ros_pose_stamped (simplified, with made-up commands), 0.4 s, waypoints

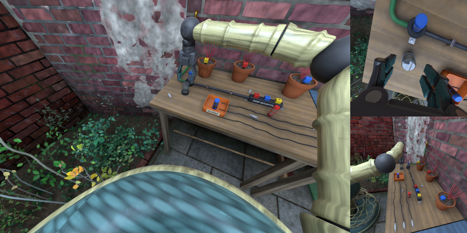R 712 218 112, 0 0 -100, 2 -100 0, 70. Camera 122 31 479, 60 26 -76, 40 -92 0
pose: {position: {x: 0.7124, y: 0.2180, z: 0.1121}, orientation: {x: -1.000, y: -0.012, z: 0.000, w: 0.002}}
gripper: {position: 0.0699}

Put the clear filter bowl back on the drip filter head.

pose: {position: {x: 0.7123, y: 0.2178, z: 0.0514}, orientation: {x: -1.000, y: -0.012, z: 0.000, w: 0.002}}
